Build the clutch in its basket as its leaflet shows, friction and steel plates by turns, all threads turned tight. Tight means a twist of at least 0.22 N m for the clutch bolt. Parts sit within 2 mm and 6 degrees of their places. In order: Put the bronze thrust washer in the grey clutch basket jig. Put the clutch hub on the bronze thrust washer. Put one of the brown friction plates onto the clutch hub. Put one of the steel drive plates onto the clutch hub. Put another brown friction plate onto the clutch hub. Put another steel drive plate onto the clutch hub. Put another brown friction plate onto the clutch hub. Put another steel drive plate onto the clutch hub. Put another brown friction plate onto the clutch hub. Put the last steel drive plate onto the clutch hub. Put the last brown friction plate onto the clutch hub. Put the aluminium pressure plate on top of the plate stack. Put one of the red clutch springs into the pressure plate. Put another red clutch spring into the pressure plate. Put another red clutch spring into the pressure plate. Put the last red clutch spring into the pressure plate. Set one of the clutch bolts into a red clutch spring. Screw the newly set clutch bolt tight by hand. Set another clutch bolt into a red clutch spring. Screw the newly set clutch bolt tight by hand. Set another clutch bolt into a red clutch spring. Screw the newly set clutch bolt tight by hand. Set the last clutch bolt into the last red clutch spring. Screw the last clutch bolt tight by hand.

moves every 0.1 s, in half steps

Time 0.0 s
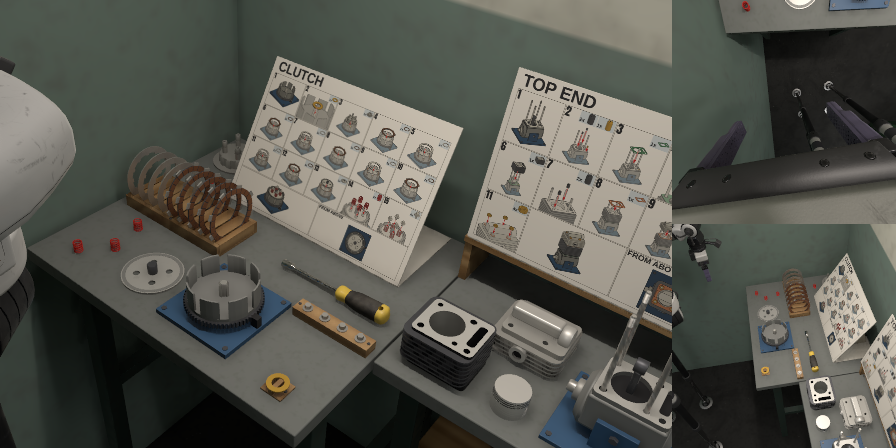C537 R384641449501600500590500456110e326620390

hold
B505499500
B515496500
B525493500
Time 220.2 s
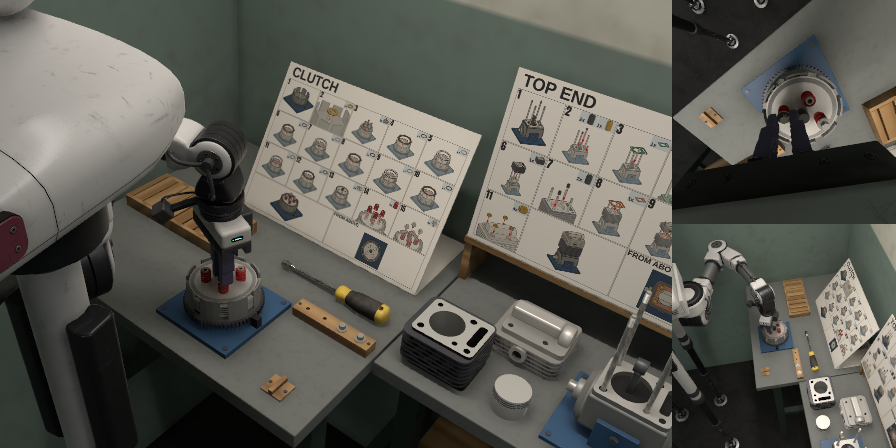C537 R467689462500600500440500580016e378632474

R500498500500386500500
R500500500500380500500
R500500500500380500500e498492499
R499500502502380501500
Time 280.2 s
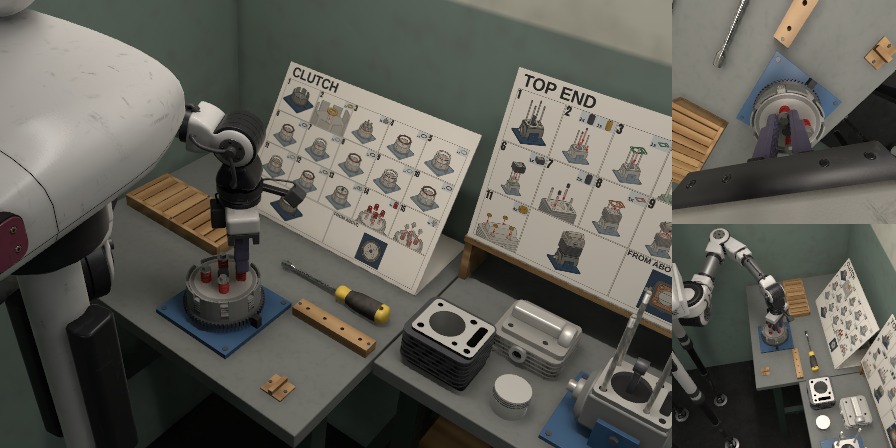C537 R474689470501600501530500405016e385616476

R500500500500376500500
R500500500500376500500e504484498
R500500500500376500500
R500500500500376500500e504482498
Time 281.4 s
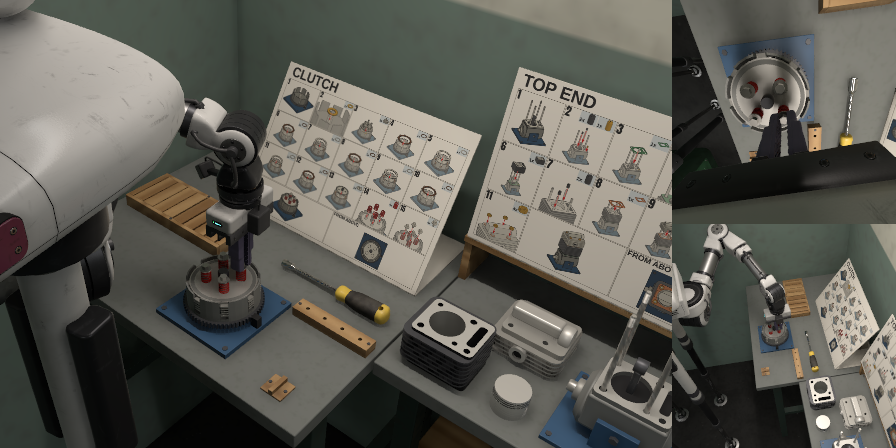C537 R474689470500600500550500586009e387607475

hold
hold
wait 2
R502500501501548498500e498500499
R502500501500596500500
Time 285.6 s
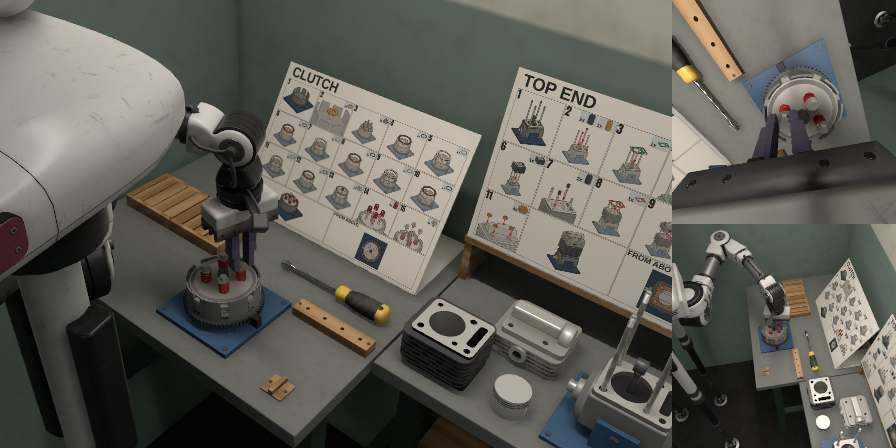C537 R474689470500600501429501429016e384619477

R500500500500374500500
R500500500500374500500
R500500500500376500500e501486498
R500500500500376500500
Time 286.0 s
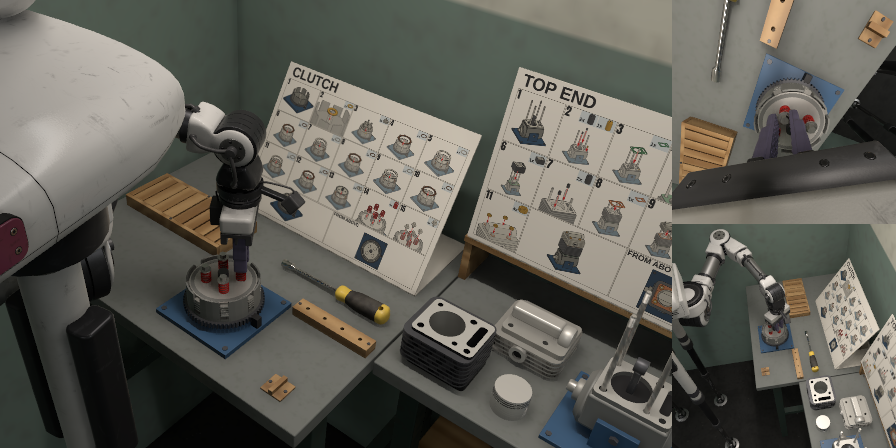C537 R474689470500600500509500400016e385617476

R500500500500376500500e504480498
R500500500500376500500
R500500500500376500500
R500500500501376498500e502484497
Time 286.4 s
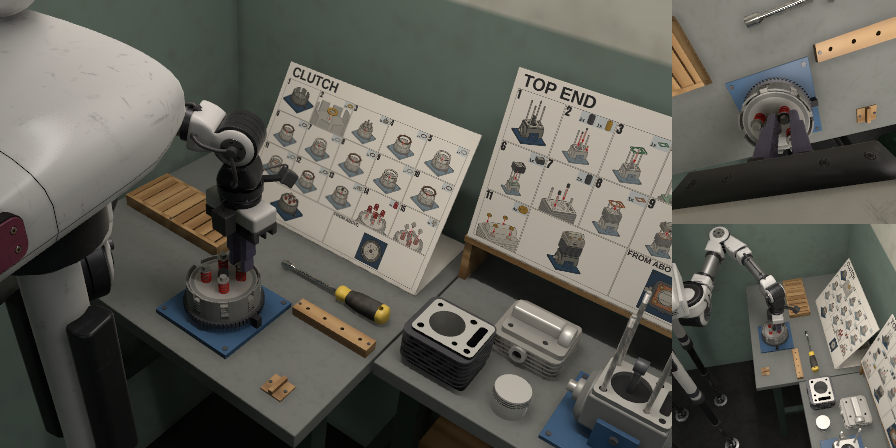C537 R474689470500600500582500443016e385614476

R500500500501376498500
R500500500500376500500e505476496
R500500500498374499500
R500500500500374500500
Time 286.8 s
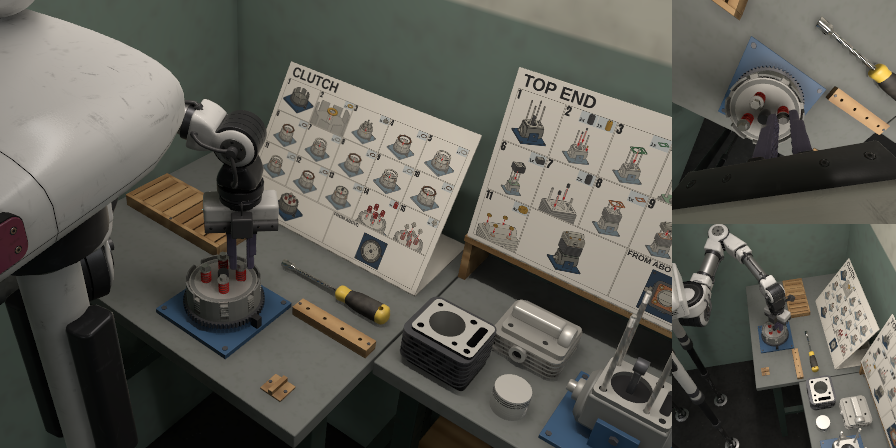C537 R474689471500600500596500526016e386609475

R500500500500376500500e505478496
R500500500500384500484
R500500500500424500500
hold
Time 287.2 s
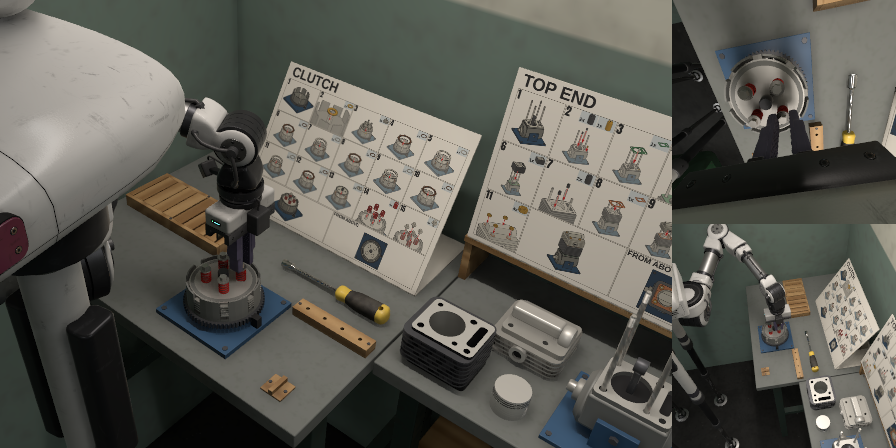C537 R474689471500600500555500583016e387606475

R502500501501496498500
hold
hold
R502500501500548500500
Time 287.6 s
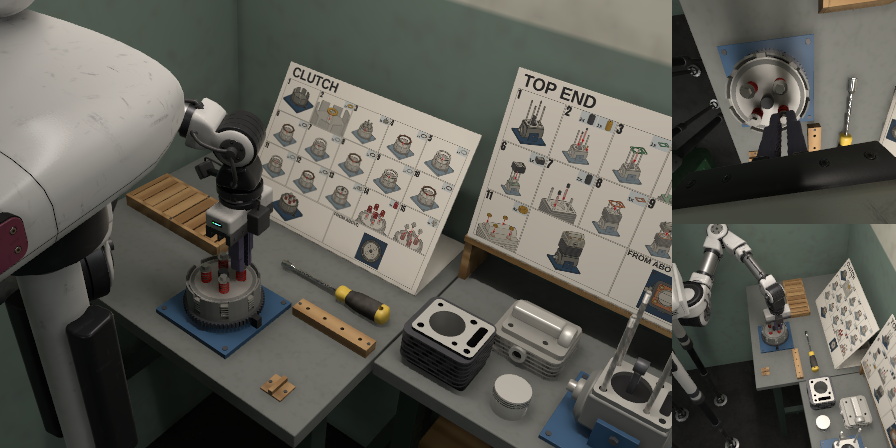C537 R474689470500600500551500586009e387606475

R502500501500596500500e495518504
R502500501500624500500
R502500501500626500500e498516503
R502500501500626500500
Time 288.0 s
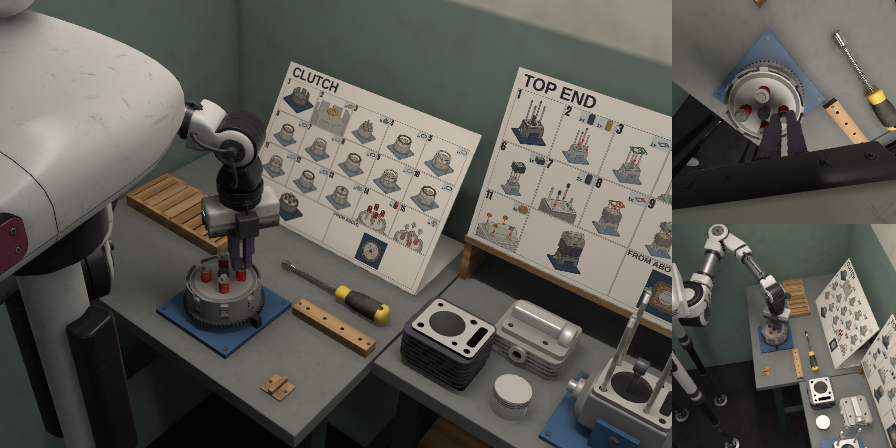C537 R474689470500600500592500539009e386610476

R500500503500626500500e496516502
R500500503500626500500
R500500503500626500500e496514502
R502500501501626498500
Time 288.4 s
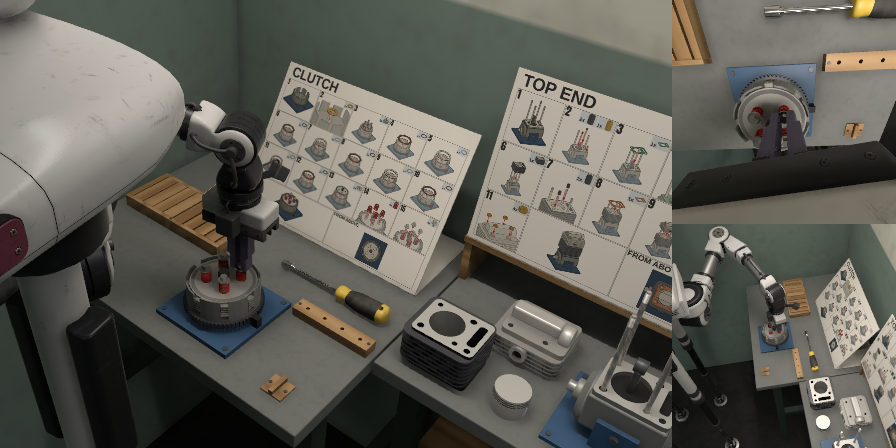C537 R474689470500600500584500445009e385614476

R502500501501626498500e494512501
R502500501500626500500
R500500503502626501500e500512503
R500500503502626501500
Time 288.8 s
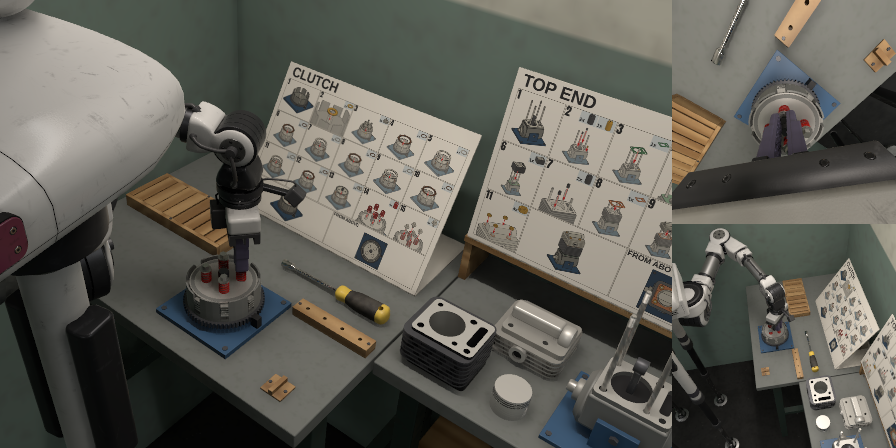C537 R474689470500600500512500401009e385617477

R502500501501626498500e497512500
R502500501500626500500
R502500501500626500500e496512502
R502500501500624500500e499510502
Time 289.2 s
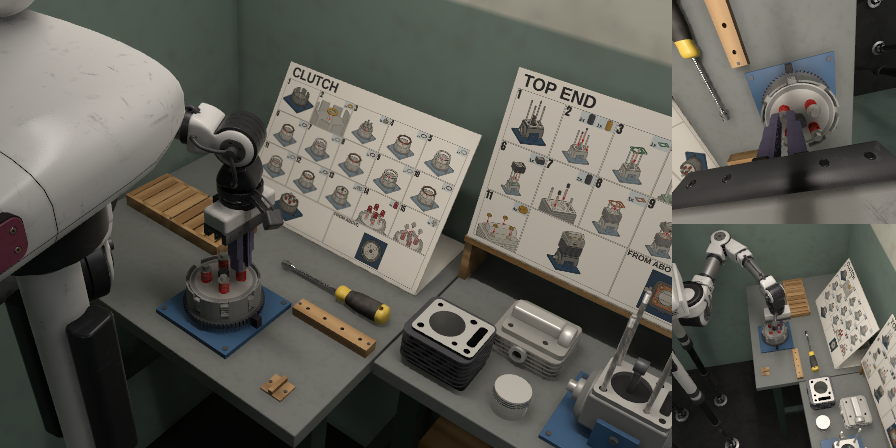C537 R474689470500600500431500427009e385619477

R502500501501624498500
R502500501501624498500e496508499
R502500501500626500500
R502500501500626500500e502508501
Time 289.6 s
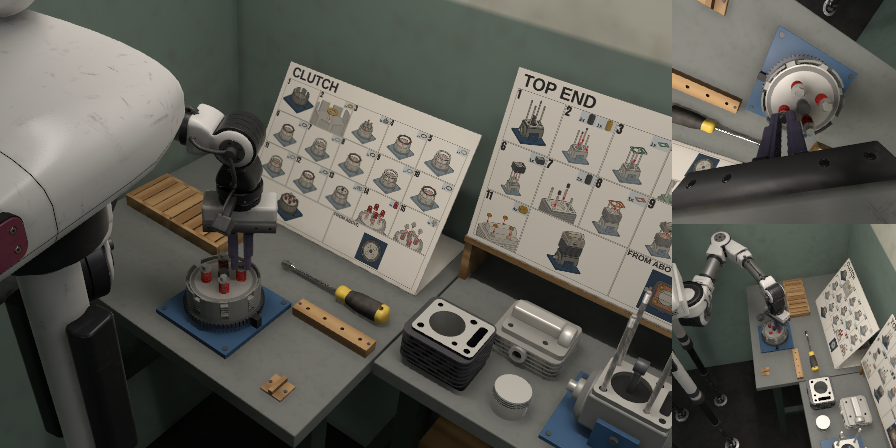C537 R474689470500600500400500495009e384621477

R500500503500624500500
R500500503500624500500e497508500
R500500503500616500510
R502500501501576498507
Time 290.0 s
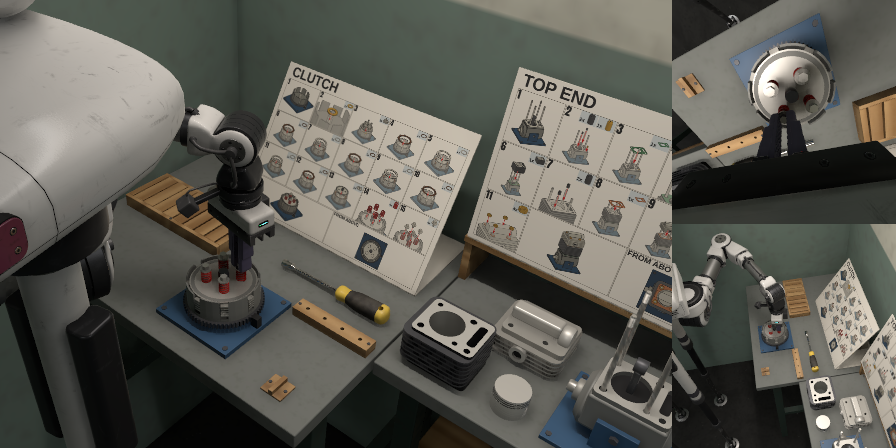C537 R474689470500600500432500573009e384623477

R502500501501532498500
hold
R500500500500492500500
R498500499500452500500e501490498
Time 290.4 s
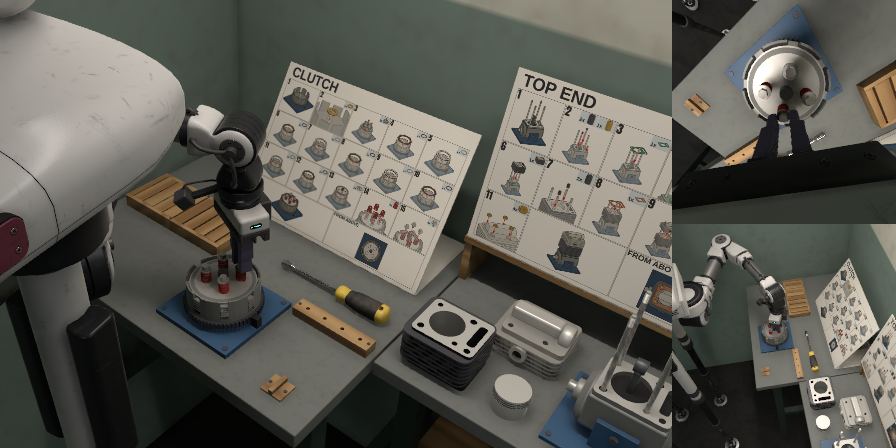C537 R474689470501600500449500586016e384624477

R498500499500410500500
R500500500500386500500
R500498500500382500500e503488500
R500500500500380500500
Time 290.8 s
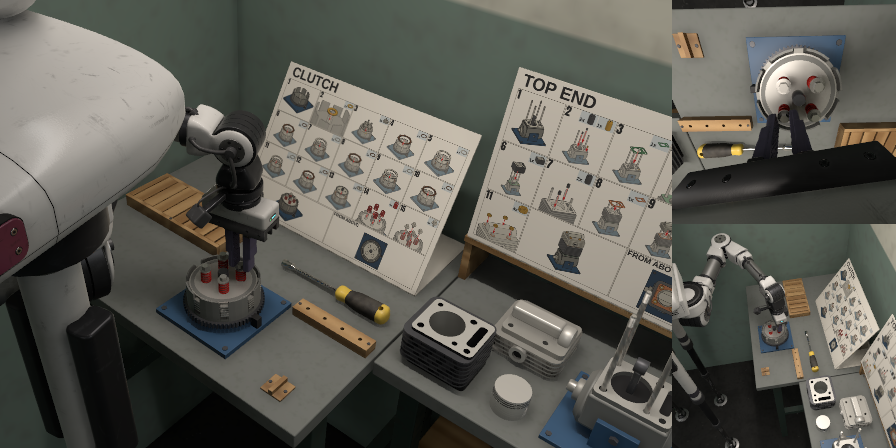C537 R474689470500600500406500533016e384622477

R500500500500380500500e506484499
R500500500500380500500
R499498502500380500500
R500500500500380500500e498488499
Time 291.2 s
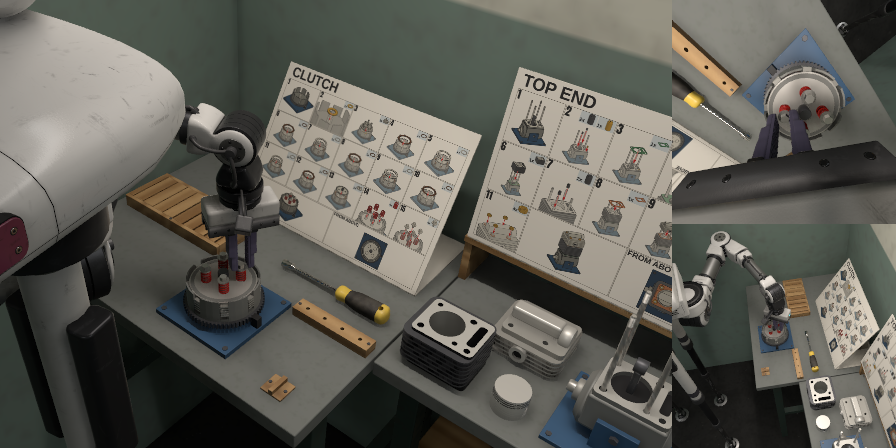C537 R474689470500600500413500451016e384620477

R500500500500382500500
R500500500500382500500
R500500500500380500500e501486498
R500500500500380500500
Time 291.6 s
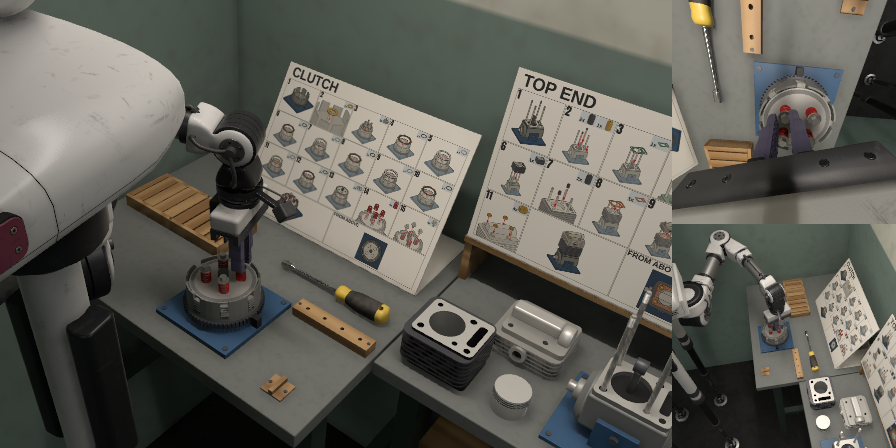C537 R474689471500600500478500403016e384618477

R500500500500380500500
R500500500500382500500e501486498
R500500500500382500500
R500500500500380500500e504482498
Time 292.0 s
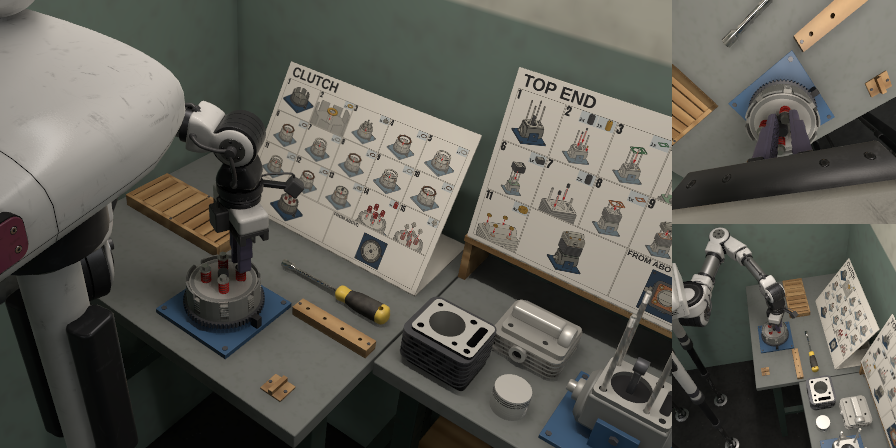C537 R474689471500600500557500418016e385615476

R500500500500380500500
R500500500500380500500e504482498
R501500498500388500484
R500500500500428500500
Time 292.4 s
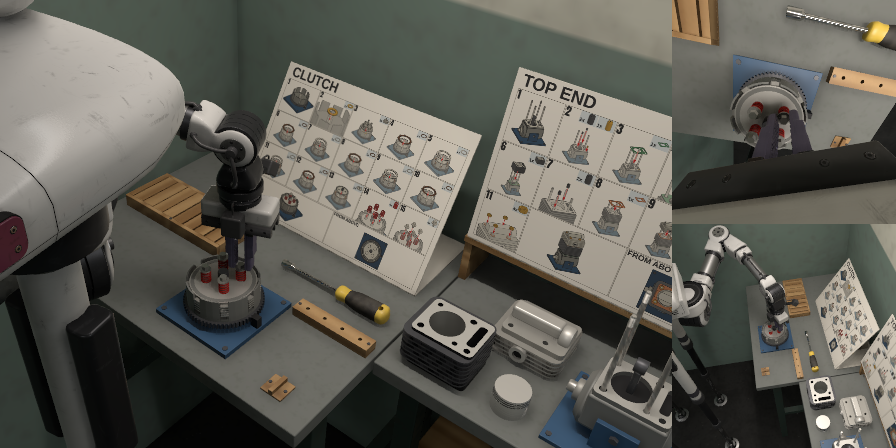C537 R474689470500600500599500486016e386612476

R500500500500470500500
hold
hold
hold
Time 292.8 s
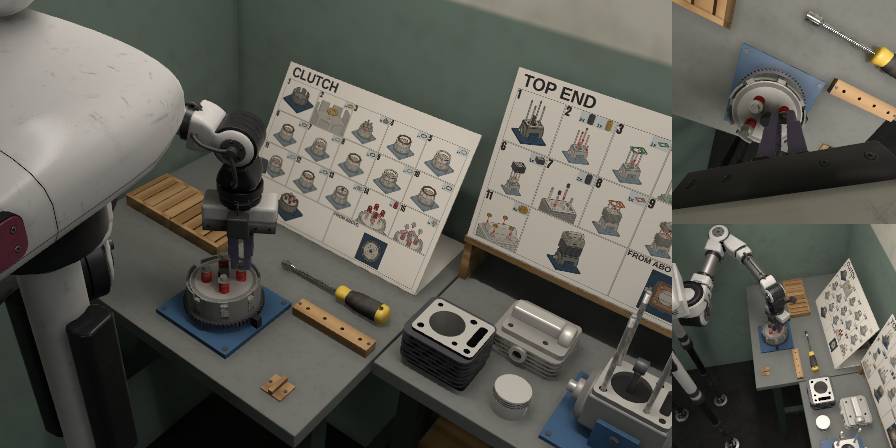C537 R474689470500600500600500500009e386612476

hold
hold
R500500500500548500500e500502500
R500500500500598500500
R500500500500622500500e496516502
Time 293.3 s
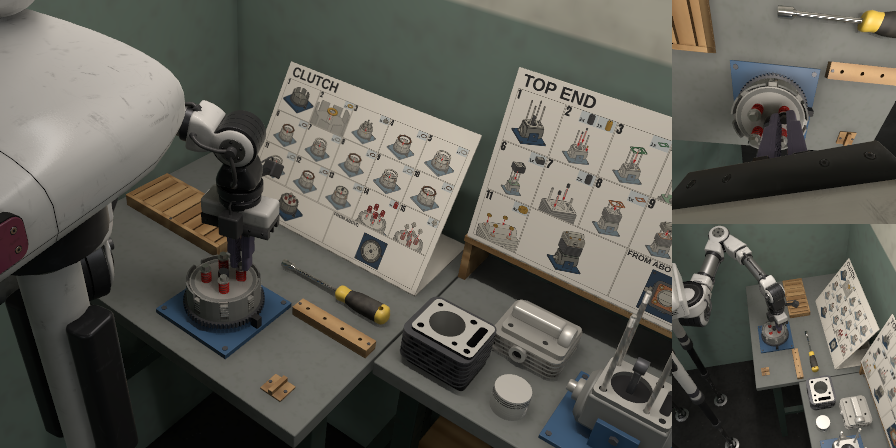C537 R474689470500600500591500458009e385613476

R500500500500624500500
R500500500500624500500e499512502
R500500500500624500500
R500500500502624501500e499508502
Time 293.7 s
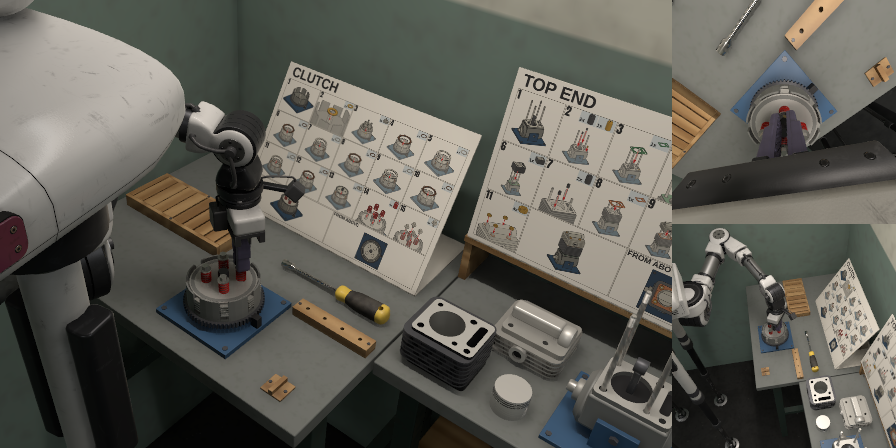C537 R474689470501600500527500404009e385616476

R499500502502624501500
R499500502502624501500e499512502
R500502503500624500500
R500504503500624500500e499510502
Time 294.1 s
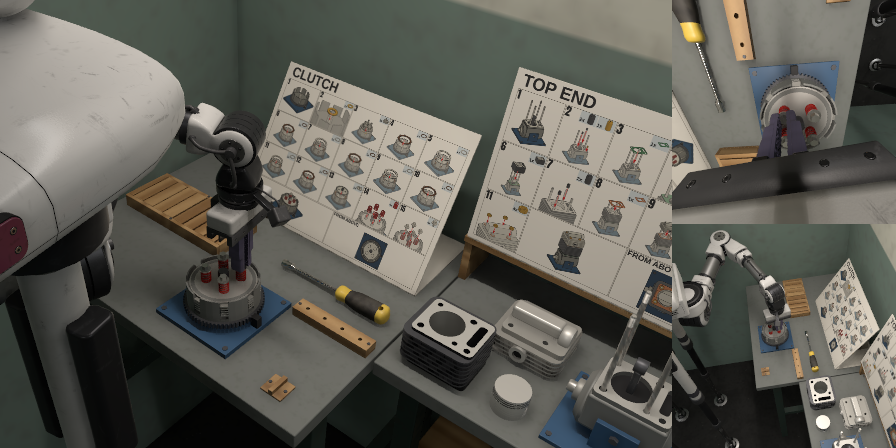C537 R474689470500600500443500418009e384619477

R500508503500624500500
R500512503502624501500e500510503
R500516503502624501500e498514503
R500522503500624500500e496514502
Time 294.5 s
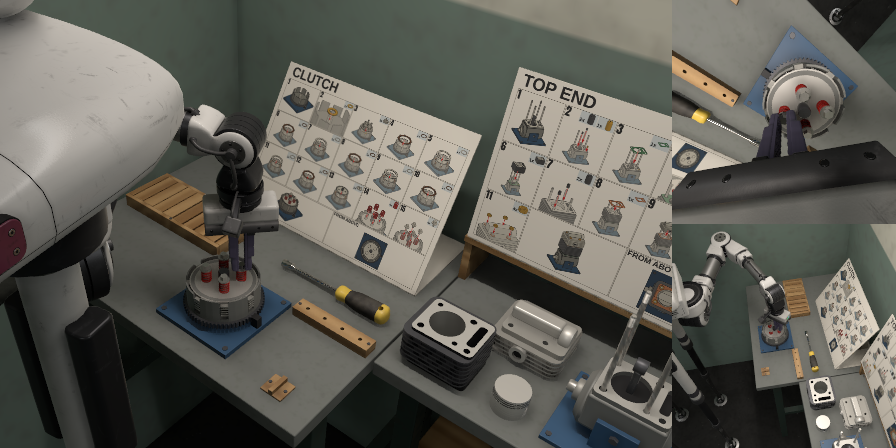C537 R474690470500600500400500490009e385621477

R500524503500624500500e499516502
R500526503500624500500e499516502
R500528503500622500500e499516502
R500528503500620500500e494516501
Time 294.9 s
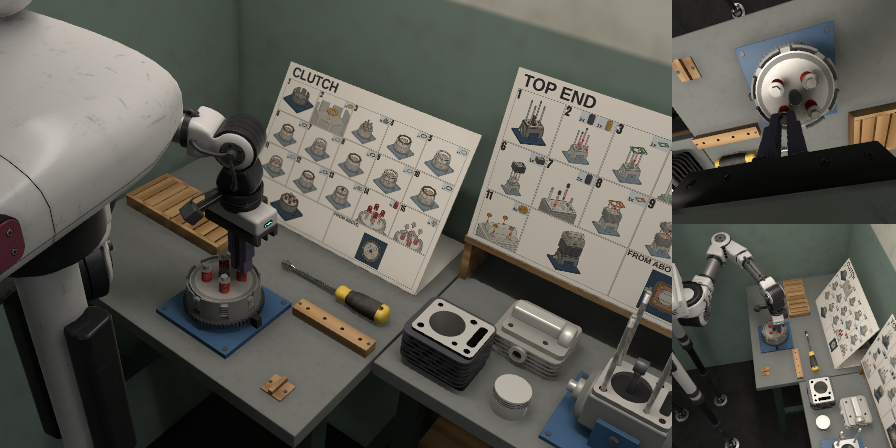C537 R474690470500600501428500569009e385622477

R500528503500614500500e497514500
R500528503499604502500e496514502
R500528503499590502500e496514502
R500530503498558499500e500514500
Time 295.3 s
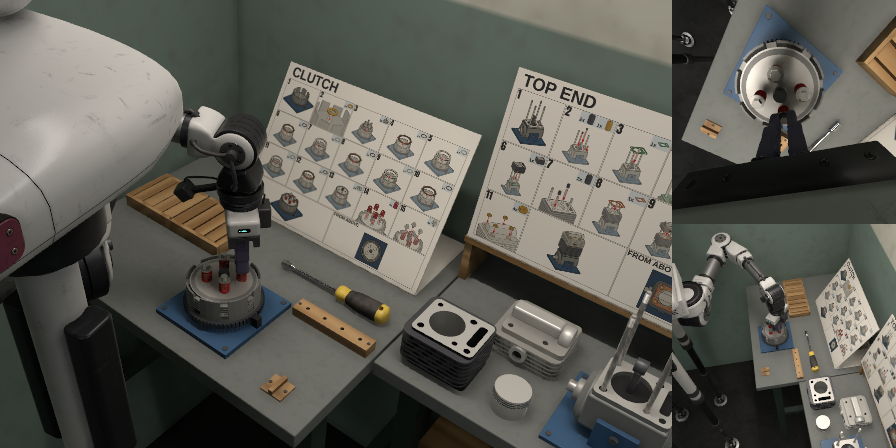C537 R474690470500600501486499599010e385622477

Re498512499
hold
hold
R498528503499500502500
hold
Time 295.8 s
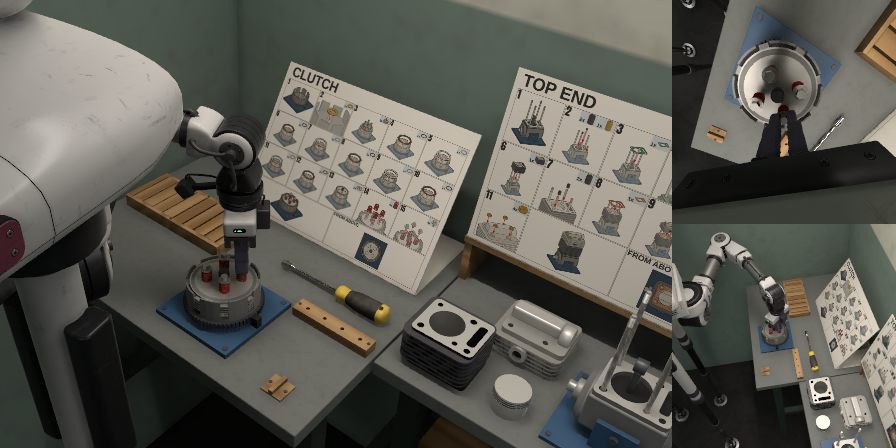C537 R474690470501600500491500600010e384622477

hold
R499514502500478500500
R499502502500458500510
R499498502500464500506
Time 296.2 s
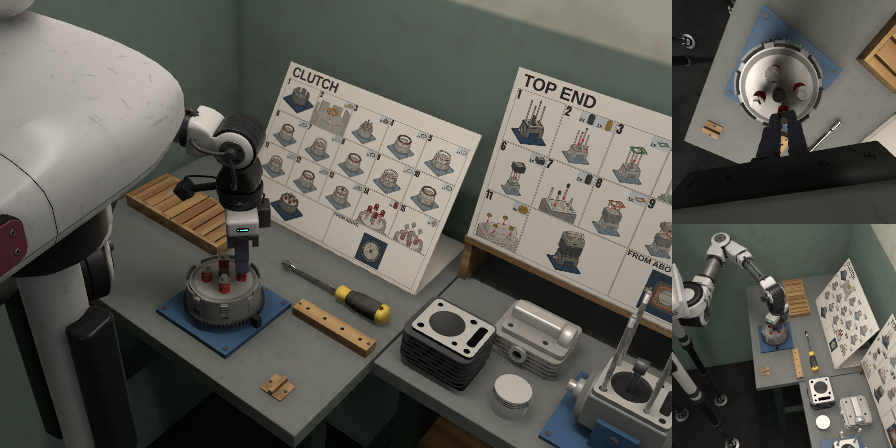C537 R474690470501600500479500598010e384622477

hold
hold
hold
hold
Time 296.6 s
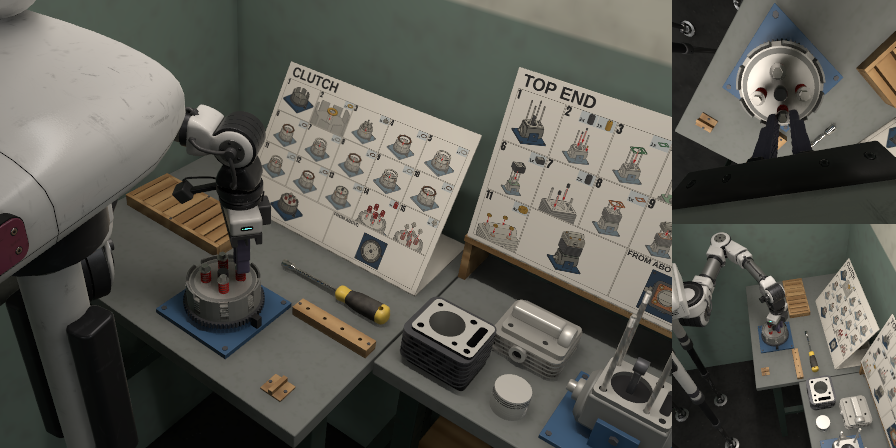C537 R474690471501600500472500596016e384622477

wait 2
R500488500e500482500
R500472500500498500540e501476498
R500444500502500501540
R498422499500500500540
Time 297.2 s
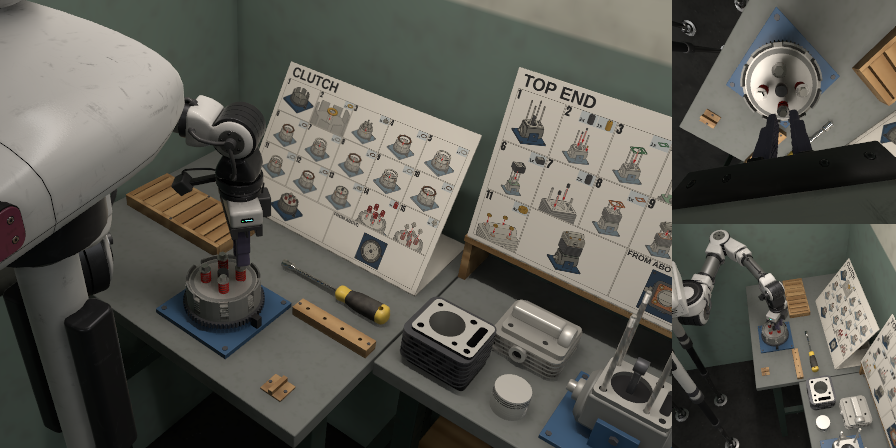C537 R474684470500600501471500596016e384618477

R500402500500500500540e498454489
R500402500499500502540e500452490
R500424500499500502530e503462492
R500450500e502476494
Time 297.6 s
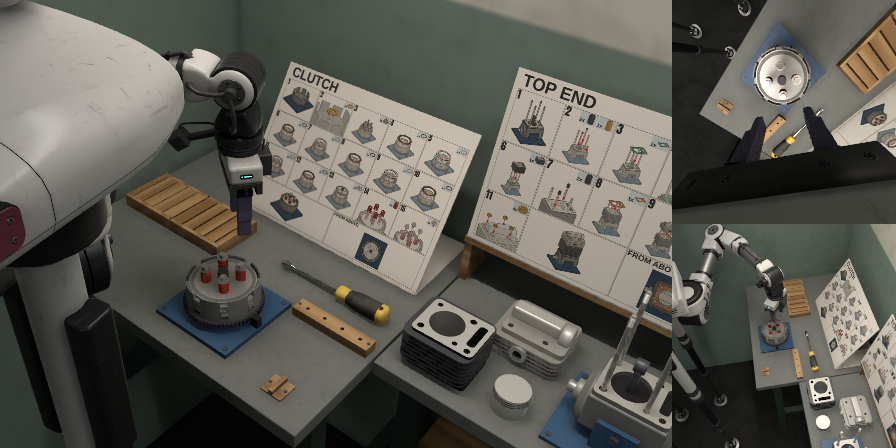C537 R474665471500600501471500596056e384609474

R500476500
hold
hold
hold
hold
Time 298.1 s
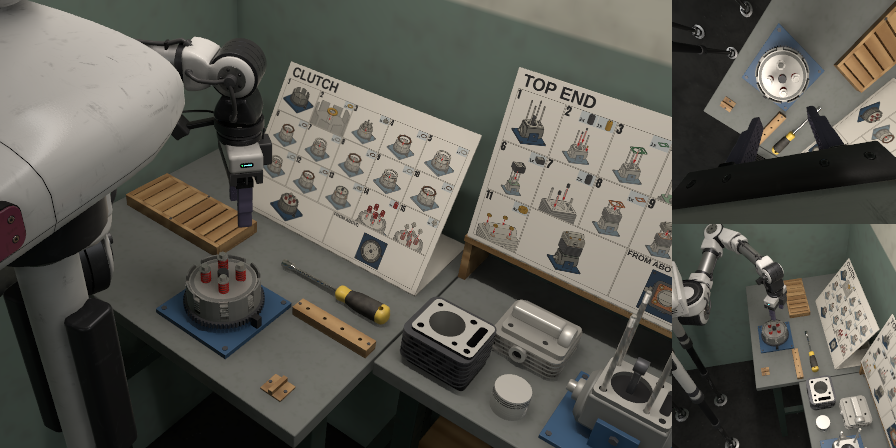C537 R474662471500600500471500596060e384608474

hold
R500506500500490500462
R500514500500476500500
R500528500500456500500
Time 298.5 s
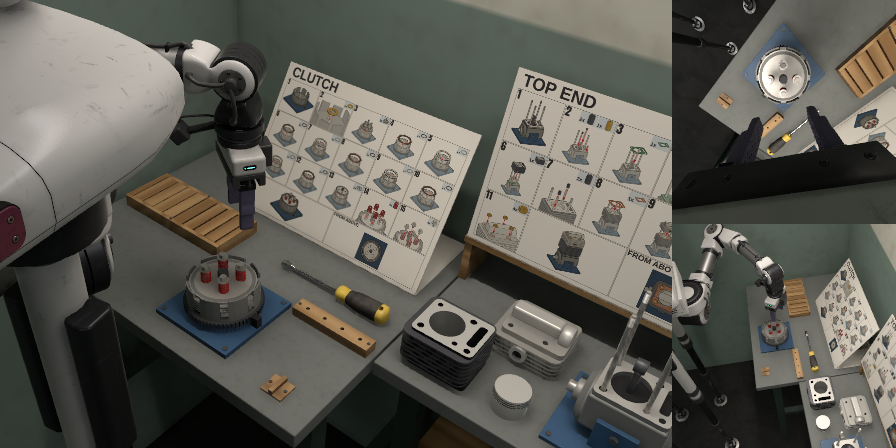C537 R474664471500600500461500592060e384608474

R500538500500438500500e500492497
R500548500500420500500e501486496
R498554499500410500500e507488497
R500558497500406500500e506496502
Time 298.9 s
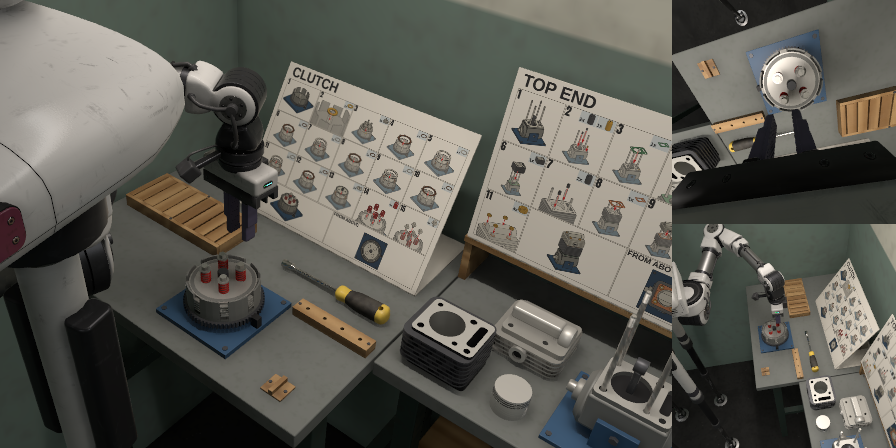C537 R474674470500600500417500556022e384606474

R501556498500406500500e507498505
R500552500500416500500e507502505
R500544500500432500500e504504505
R500532500500454500500
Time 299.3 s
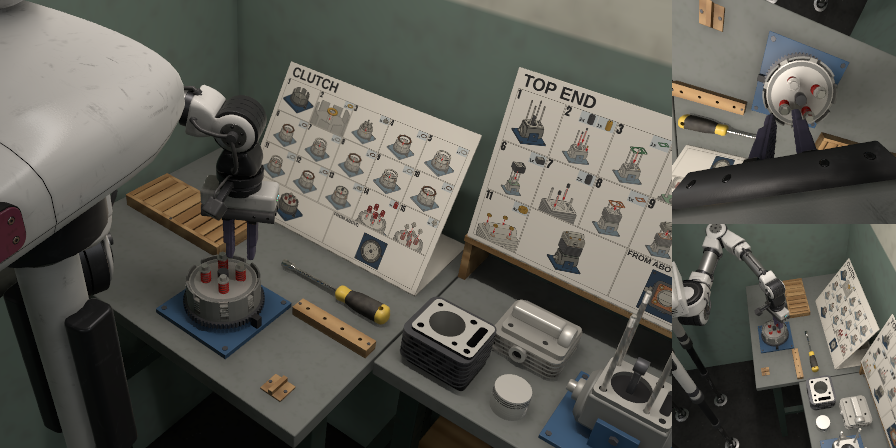C537 R474684470500600499400500505022e386606475

R501520498501472498500
R500510500
hold
R500500500
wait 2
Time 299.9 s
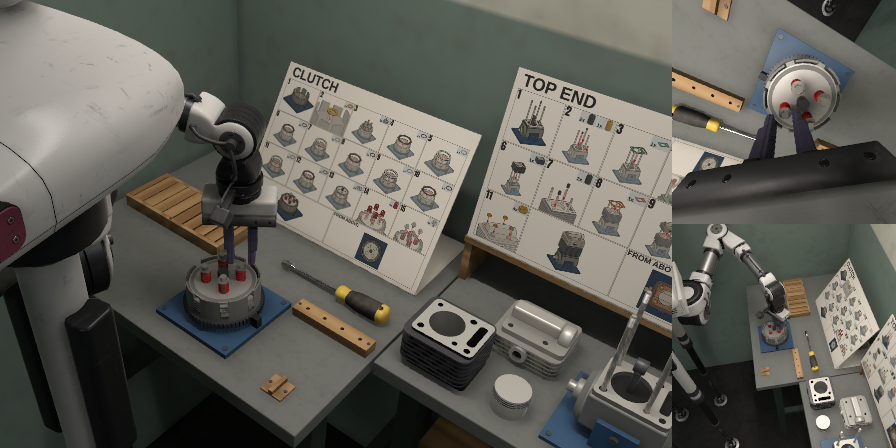C537 R474686470501600500400501497022e386607475

hold
R500506500502500501496
R497510500502502501500
R497514500
R497514500499504502500
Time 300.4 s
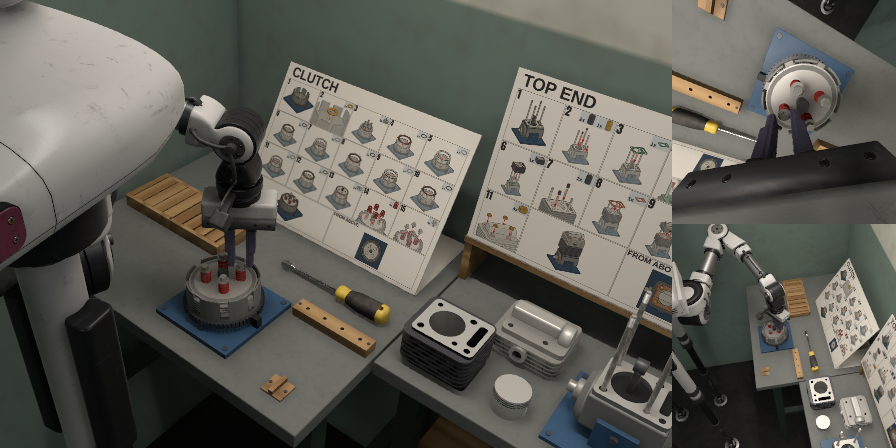C537 R473688470500600500400500498018e386608475

hold
hold
R500500500
R500500500503500500482
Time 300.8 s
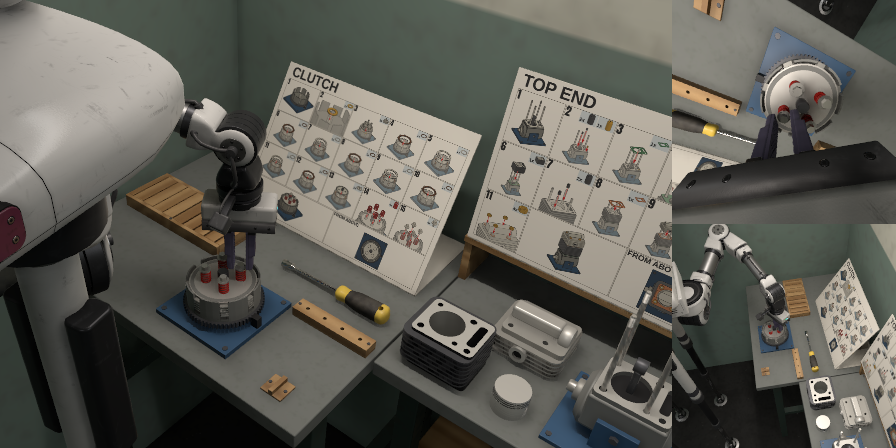C537 R473689470499600500400499500018e386608476

hold
R500500500500500500500
hold
hold
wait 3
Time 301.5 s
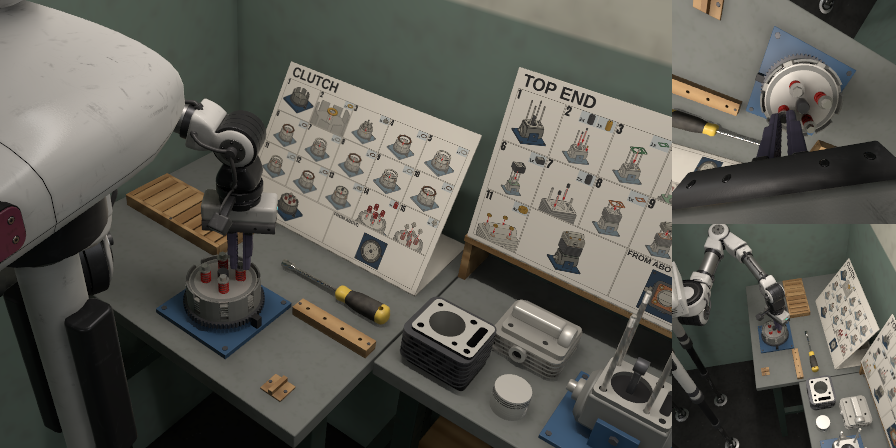C537 R473689470499600500400499500009e386608476

R500506500
R500514500
R500520500
R497524500
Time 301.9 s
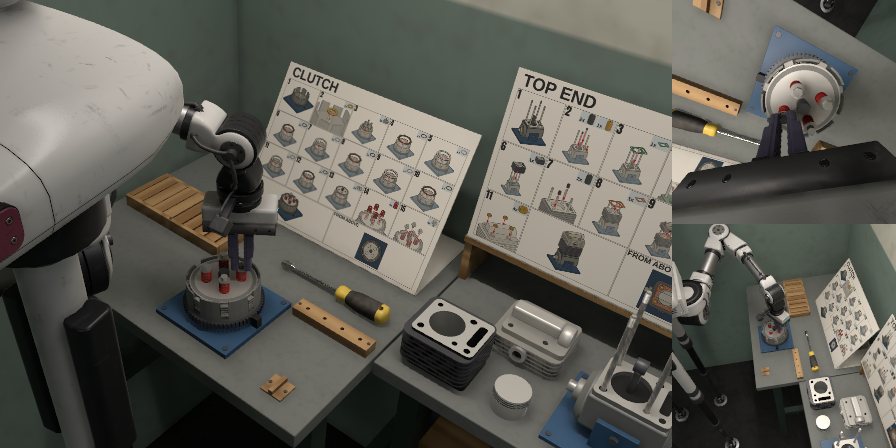C537 R474690470500600501400500500010e387609476

R497526500499502502500
R497526500499508502500
R497526500499516502500e502508504
R496526499499524502500e500508503
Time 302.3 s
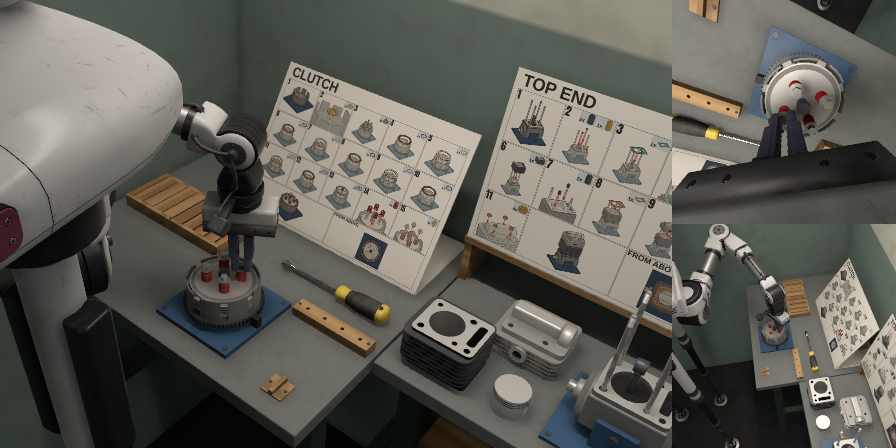C537 R474690470500600501400500504009e387609477

R496526499500530500500e499510502
R496526502500530500500e496514502
R496526502499520502500e502512504
hold
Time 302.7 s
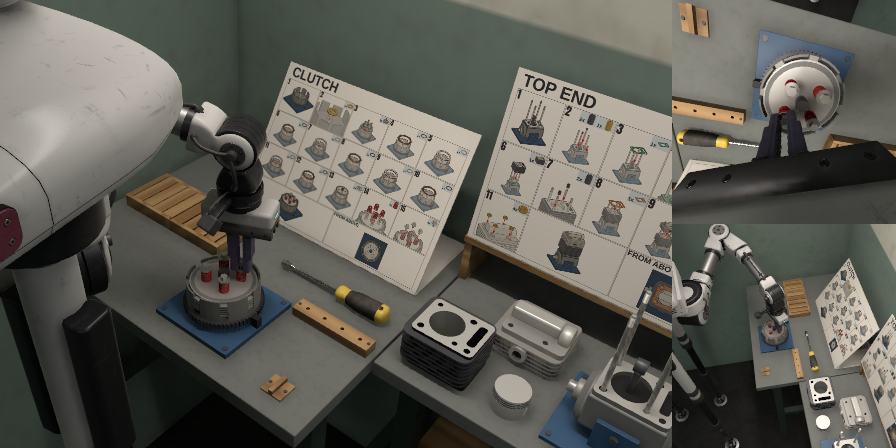C537 R474690470500600501402500521010e387609476

hold
R496512502500480500500
R496500502500462500510
R497498500500466500506
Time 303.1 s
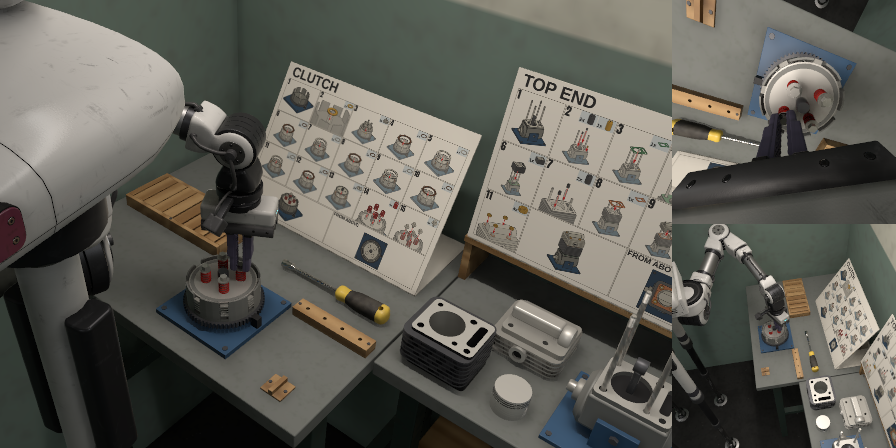C537 R473690470500600501400500509009e386609476

hold
hold
hold
hold
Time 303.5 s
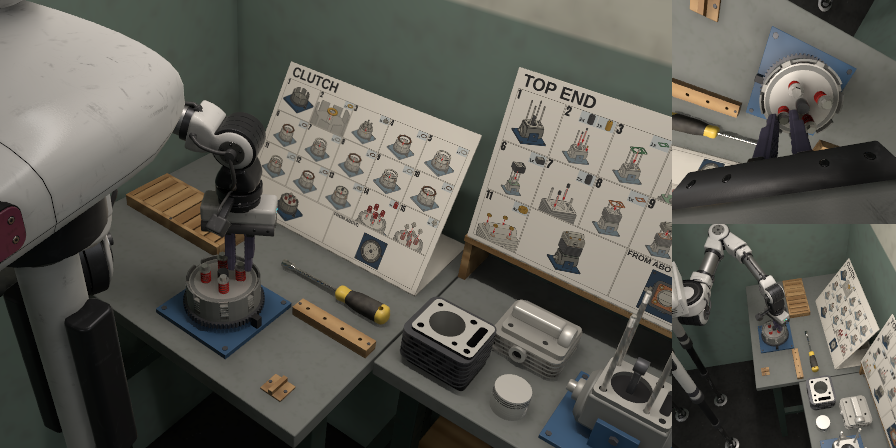C537 R473690470500600501400500502016e386609476

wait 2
R500488500
R499472502500500500540
R499442502500500500540e493468485
R500418500499500502540e494456481
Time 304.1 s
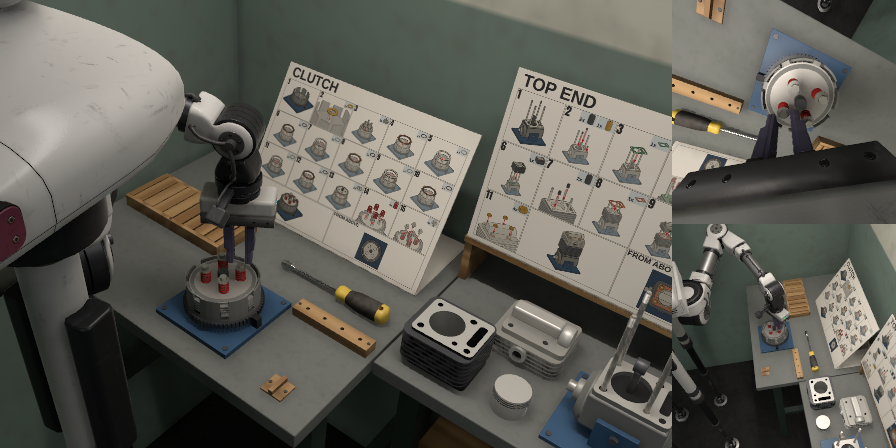C537 R473684470500600501400500502025e385606474

R501404498499500502535e490476486
R500404500e489498492
R499424502
R500450500
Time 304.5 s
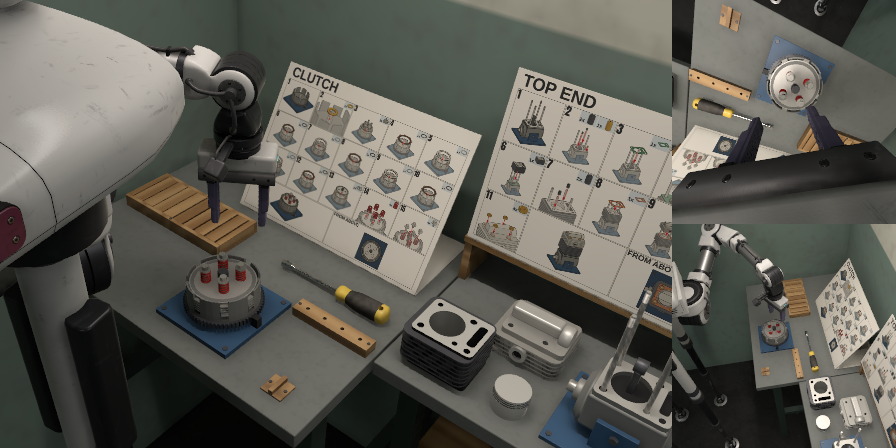C537 R473665470499600500400499502060e384602472

R501476498
hold
hold
hold
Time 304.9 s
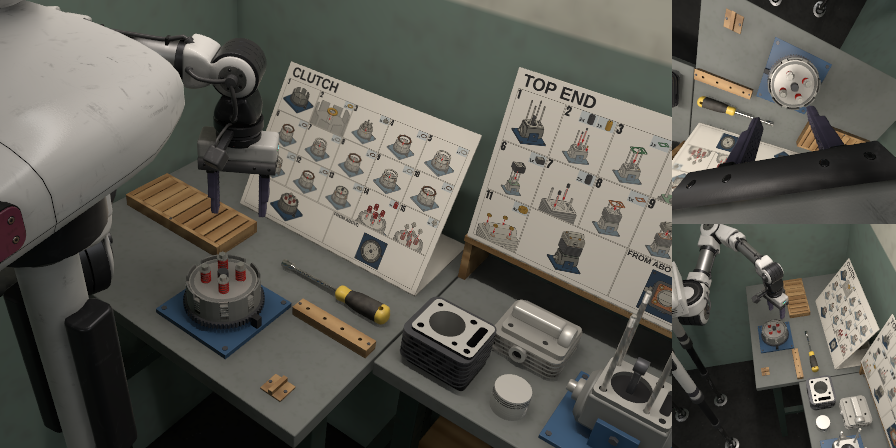C537 R473662470499600500400499502060e384601472

hold
hold
hold
hold
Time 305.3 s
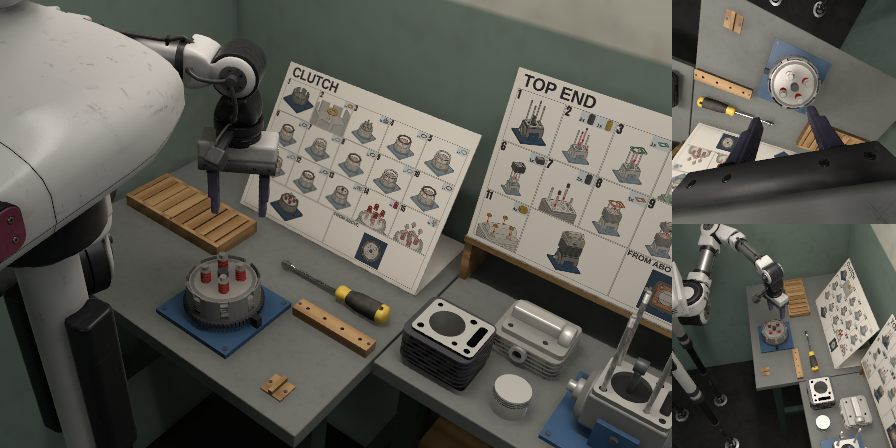C537 R473662470499600500400499502060e384601472

hold
hold
hold
hold
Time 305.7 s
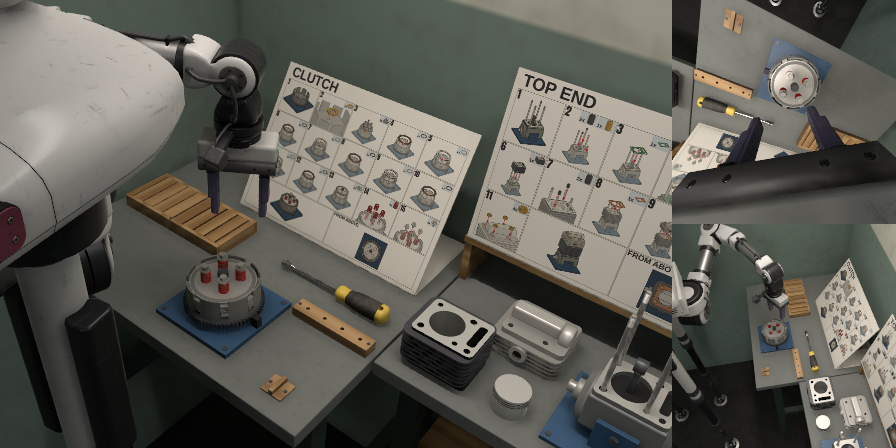C537 R473662470499600500400499502060e384601472

done
